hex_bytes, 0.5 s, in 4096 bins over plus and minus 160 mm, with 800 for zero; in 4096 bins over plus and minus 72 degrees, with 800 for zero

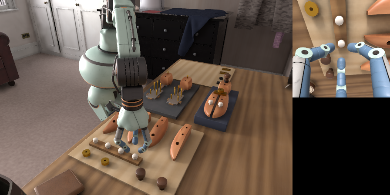R -39 463 507, 0 100 0, 89 0 45, 30, tips 0 -23 147, 20 12 147, -20 12 147. Base. Camera 538, 0 49 87, 100 0 0

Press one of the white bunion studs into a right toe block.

7F47F397D80080180FCA4800800800800800800800800800800800800
